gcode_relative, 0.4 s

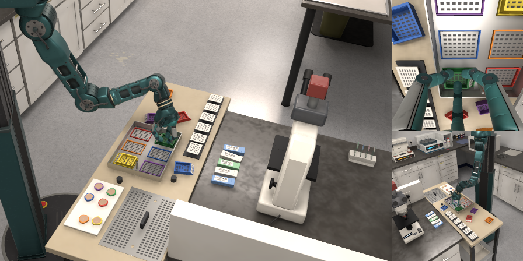R 498 -110 936, 0 0 -100, -51 86 0, 19, tips 0 -18 153, 16 9 153, -15 9 153. Base. Camera 240 -1376 2136, 22 72 -66, 97 -22 8

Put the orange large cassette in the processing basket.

G91 G1 X11.0 Y72.8 Z11.9 A-0.1 B-0.2 C2.3 S20.3
